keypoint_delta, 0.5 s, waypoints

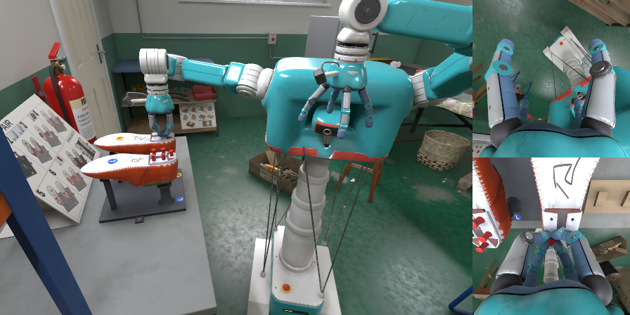R -226 343 732, -2 100 0, 52 1 86, 5, tips 0 -8 123, 9 0 122, 0 10 122, -9 0 122. L 228 209 532, 0 100 0, -99 0 16, 126, tips 0 73 123, 73 0 123, 0 -73 123, -73 0 123. Base. Camera 535, 1 51 86, 100 -2 0

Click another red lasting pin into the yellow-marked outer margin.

R500511499503499507498499499t500515491i479500486m500479486r521500486 L500500500
